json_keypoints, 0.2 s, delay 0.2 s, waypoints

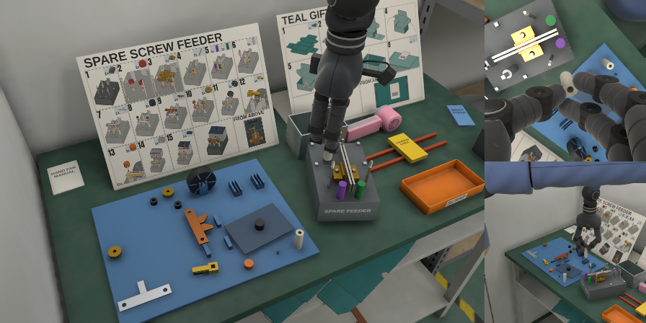R 595 -342 221, -2 3 -100, -36 93 3, 0, tips 0 -11 176, 15 17 179, -15 4 175. Base. Camera 268 198 734, 52 -51 -69, -69 -72 0
{"arm": {"points": [597.6, -345.1, 340.9, 598.4, -351.5, 220.7, 591.3, -332.8, 221.3], "thumb": [0.0, -10.7, 176.0], "index": [15.2, 17.1, 179.0], "middle": [-15.2, 3.7, 175.2]}, "base": [0.0, 0.0, 0.000]}

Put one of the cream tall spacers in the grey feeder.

{"arm": {"points": [599.6, -374.2, 321.0, 600.3, -381.2, 200.7, 593.3, -362.4, 201.3], "thumb": [0.0, -1.8, 172.0], "index": [15.2, 2.2, 173.1], "middle": [-15.2, 2.1, 174.4]}, "base": [0.1, 0.0, 0.000]}
